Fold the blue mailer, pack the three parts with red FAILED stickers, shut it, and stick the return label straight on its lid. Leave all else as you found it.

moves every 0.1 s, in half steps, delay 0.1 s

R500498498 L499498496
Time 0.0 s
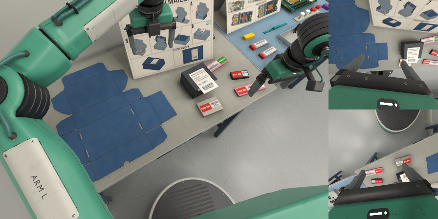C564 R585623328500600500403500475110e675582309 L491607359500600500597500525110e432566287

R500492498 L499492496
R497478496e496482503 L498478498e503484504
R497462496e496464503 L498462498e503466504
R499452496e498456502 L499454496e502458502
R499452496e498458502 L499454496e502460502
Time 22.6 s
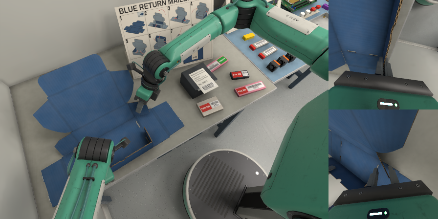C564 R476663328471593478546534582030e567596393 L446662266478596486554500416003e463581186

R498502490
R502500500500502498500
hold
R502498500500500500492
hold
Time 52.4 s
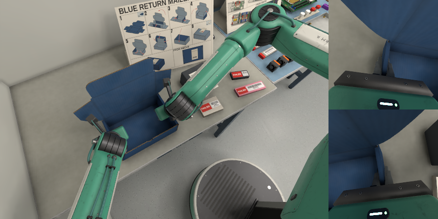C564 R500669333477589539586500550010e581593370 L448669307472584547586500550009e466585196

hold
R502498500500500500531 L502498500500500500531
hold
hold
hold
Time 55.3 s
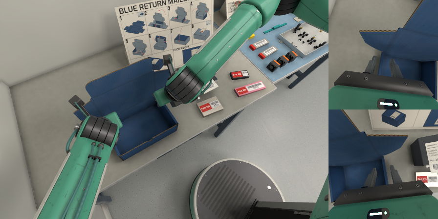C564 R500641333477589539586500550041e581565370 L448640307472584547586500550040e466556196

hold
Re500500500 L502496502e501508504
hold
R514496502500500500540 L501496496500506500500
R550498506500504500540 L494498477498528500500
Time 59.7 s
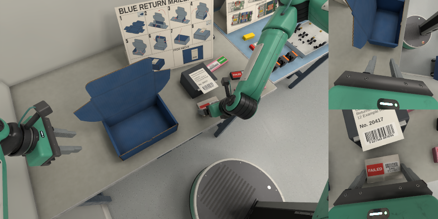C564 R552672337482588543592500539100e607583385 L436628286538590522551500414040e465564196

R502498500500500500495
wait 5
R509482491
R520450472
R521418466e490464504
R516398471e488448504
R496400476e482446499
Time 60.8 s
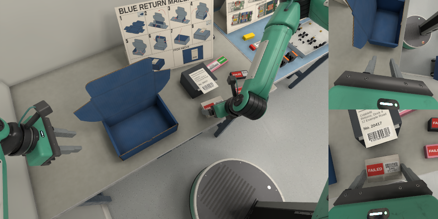C564 R555660332482588543592500539100e605576386 L436628286538590522551500414040e465564196

R472418476e468452491
R443444475500498500500
R416468471500496500500
R400484470500494502500
R394492470500494502500
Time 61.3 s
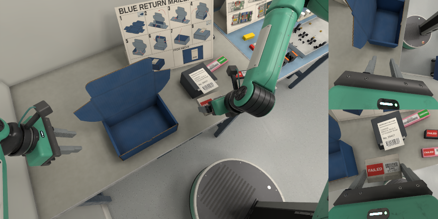C564 R540644325482589543591499541100e592569379 L436628286538590522551500414040e465564196

R390496471500494502500e435500450
R384498472500494502500e434500444
R382500474500494502500e436502439
R387502476500494502500
R387500478500494502500 L504496501
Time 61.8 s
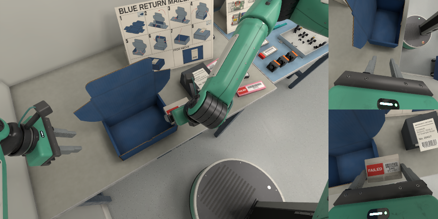C564 R508644317479588542589499546100e574570363 L436629286538590522551500414040e465564196

R389502479500494502500
R391504479
R393506479500496502500
R412524482500494502500
R444556489
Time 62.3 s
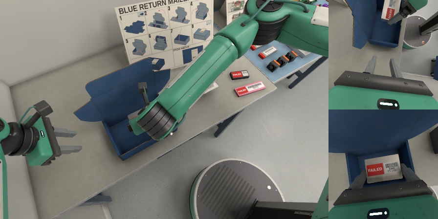C564 R476647310478589541587499550100e561575343 L436628286538590522551500414040e465564196

R473584496
R492604501
R501592504
R505558503
R504530501
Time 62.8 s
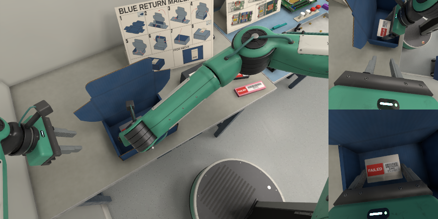C564 R471669309477588540586500550100e560588334 L436628287538590522551500414040e465564196

R506516501
R506510499
hold
hold
R504454499502500502510
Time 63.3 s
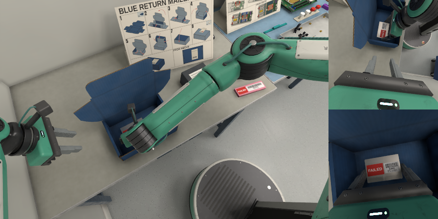C564 R472671309477589540586500550100e560589333 L436628286538590522551500414040e465564196

R504402499
R509380503500498500500 L504496499
R519392505500496500500e504436536
R551426514500488500500e524444563
R587464525500480500500e544464586
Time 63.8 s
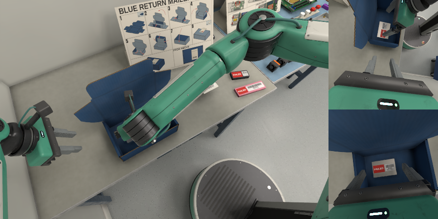C564 R474647310475588540585500553110e562573346 L436628286538590523551500414040e465563196

R609486533500476500500
R617494534500472500500
R619496532502472500500
R618496530500472498500
R619498532500472498500
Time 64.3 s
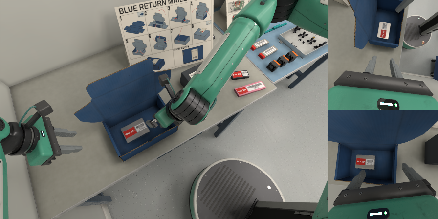C564 R504644318465588533569500572110e583567372 L436628286538590522551500414040e465563196

R619498534500472498500e590482569
R619498534500472498500e598480565
R615498536500472500500e607482560 Le499500508
R611500545500472500500e618484556
R606502554500472498500e629480548
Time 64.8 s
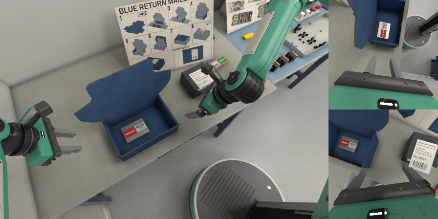C564 R535643328458588522547500588110e612561390 L436628286538590523551500414040e465563196

R599504563500474498500e645478544
R593506572500472500500e659482531
R590508579500472500500e667488516
R588508583500472498500e681504501
R584506584500472498500e680518483
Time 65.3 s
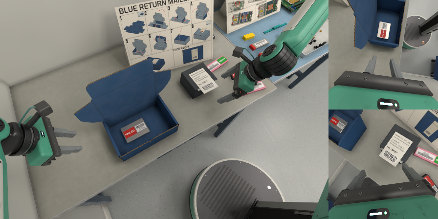C564 R561644348454588510522500598110e657558396 L436628286538590522551500414040e465563197

R585508586500474500500e671522466
R585508586500472500500e651512457
R585508586502472500500e630512449
R584510584502472500500
R579518576500474500500
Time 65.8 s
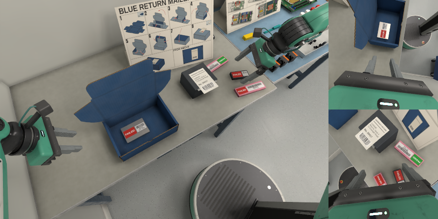C564 R584647372453588498496500600110e699562384 L436628286538590522551500414040e465563197

R553546552500480500500
R528572526502488498500
R510552511
R502516502
hold
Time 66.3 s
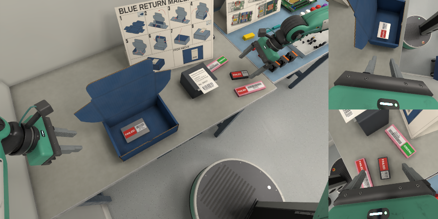C564 R594659382454588492484500599110e701564382 L436628287538590522551500414040e465563197

hold
hold
hold
R498498498
R497498496
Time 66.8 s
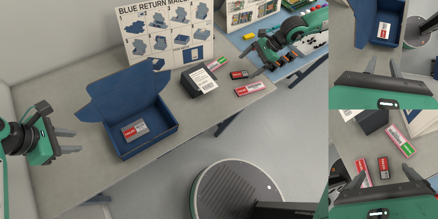C564 R594659382454588492484500599110e701564382 L436628287538590522551500414040e465563197

hold
hold
hold
R504536497500500500495
R504568497500502500500
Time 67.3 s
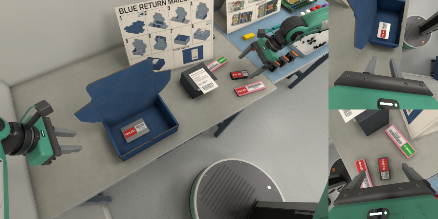C564 R594662382454588493484500599106e700564383 L436628286538590522551500414040e465563197

R504564497500502500495
R502542500
R502520498500500502495
hold
R502498498500500500495
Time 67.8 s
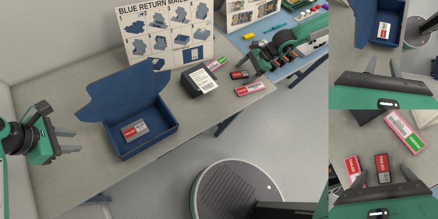C564 R594672382453588493485500599096e695567385 L436628287538590522551500414040e465563197

hold
R500498500500500500495
hold
R500498498500500500495
hold
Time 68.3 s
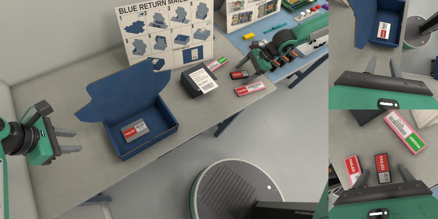C564 R594672382454588492485500599081e695567385 L436628287538590522551500414040e465563197

R502498498500500500495
hold
R502498498500500500495
hold
R500498498502500500495
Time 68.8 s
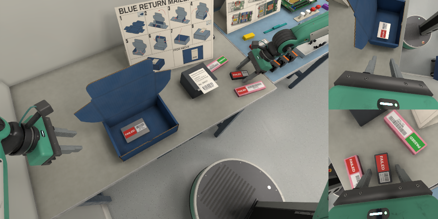C564 R595672382454588492485501599071e695567385 L436628287538590522551500414040e465563197

hold
R502498498500500500495
hold
R502500500500500500495
hold
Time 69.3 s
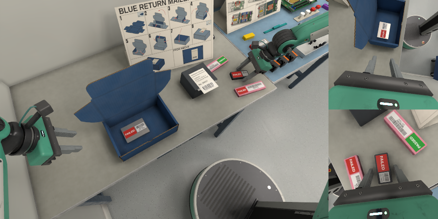C564 R595672382454588493485500599056e695567385 L436628287538590522551500414040e465563197

R500498498500500500495
hold
R500498498500500500495
hold
R502498498500500502495
